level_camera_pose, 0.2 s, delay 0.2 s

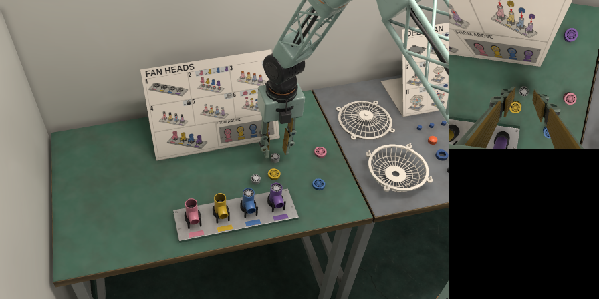R 149 1283 1128, 0 100 -1, 98 0 22, 52. Base. Camera 2144, -1 75 66, 100 1 0
R537821532500600499598500522052 B500500500

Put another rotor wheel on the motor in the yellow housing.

R537821532500600500598500522052
